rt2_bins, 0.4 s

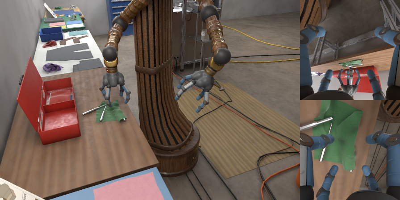R -81 -593 935, 0 1 -100, 99 12 0, 110, tips 0 -65 179, 64 0 179, 0 64 179, -64 0 179. L 331 -480 983, -50 -14 -86, 78 -51 -36, 160, tips 0 89 179, 90 0 179, 0 -90 179, -90 0 179. Base. Camera 654 -1505 1599, -42 75 -51, 88 47 -3

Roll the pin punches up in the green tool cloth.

0 135 132 116 136 122 136 92 128 124 128 132 128 128 128 132 128 123 128 128 128 128 128 128 128 128 47 128 128 128 128 128 128 128 128 128 128 128 128 128 128 128
